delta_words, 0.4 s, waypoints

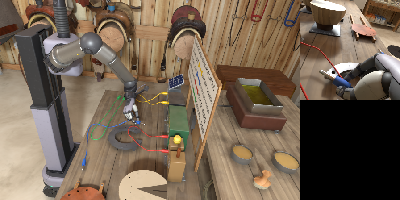R -19 664 827, 48 83 -29, -51 0 -86, 3, tips 13 29 104, 13 52 105, 6 37 54, -9 35 48. Base. Camera 759, 4 54 84, 100 -7 0

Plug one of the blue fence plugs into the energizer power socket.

R right 92 down 25 away 79 tipaway 2 ccw 27 tipleft 6 close 3t501507498i501492498m500500500r500500500 B500500500
